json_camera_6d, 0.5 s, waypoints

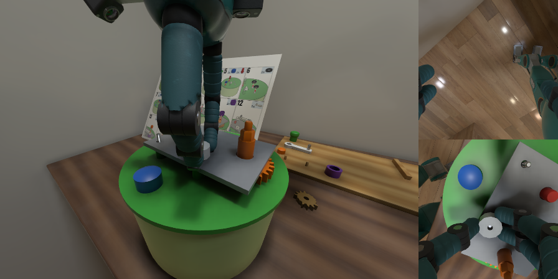R -12 6 139, -1 92 40, 10 -40 91, 15, tips 0 -16 145, 12 15 147, -12 17 146. L -437 -49 -101, -1 91 42, 97 -9 22, 112, tips 0 65 146, 12 -64 147, -12 -64 147. Base. Head -14 24. Camera 216, 0 -91 -41
{"right": {"position": [-0.012, 0.006, 0.139], "rotation": [-0.995, -0.046, 0.084, 0.096, -0.399, 0.912], "gripper": 0.015, "thumb": [0.000, -0.016, 0.145], "index": [0.012, 0.015, 0.147], "middle": [-0.012, 0.017, 0.146]}, "left": {"position": [-0.437, -0.049, -0.101], "rotation": [-0.234, -0.410, 0.882, 0.972, -0.092, 0.215], "gripper": 0.112, "thumb": [0.000, 0.065, 0.146], "index": [0.012, -0.064, 0.147], "middle": [-0.012, -0.064, 0.147]}, "base": [0.000, 0.000, 0.000], "head": [-0.244, 0.421]}

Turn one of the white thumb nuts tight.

{"right": {"position": [-0.013, 0.005, 0.140], "rotation": [-0.666, -0.304, 0.681, 0.746, -0.265, 0.611], "gripper": 0.000, "thumb": [0.000, -0.014, 0.144], "index": [0.012, 0.012, 0.145], "middle": [-0.012, 0.015, 0.145]}, "left": {"position": [-0.437, -0.049, -0.101], "rotation": [-0.234, -0.410, 0.882, 0.972, -0.092, 0.215], "gripper": 0.112, "thumb": [0.000, 0.066, 0.146], "index": [0.012, -0.064, 0.147], "middle": [-0.012, -0.065, 0.147]}, "base": [0.000, 0.000, 0.000], "head": [-0.244, 0.421]}
